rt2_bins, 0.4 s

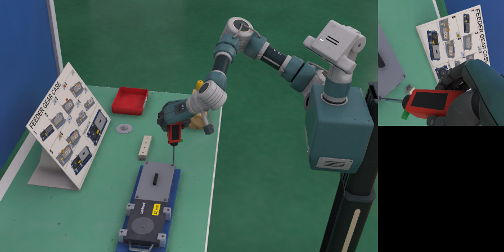R 546 -17 232, 12 -48 -87, 97 25 0, 37, tips 14 18 124, 21 69 125, 4 71 125, -12 73 122, -28 68 109. Base. Camera 387 1287 1236, 7 -79 -60, -99 -11 3

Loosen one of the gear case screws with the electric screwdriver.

0 130 127 127 128 128 128 198 128 128 128 128 128 128 128 128 128 128 128 128 128 128 128 128 128 128
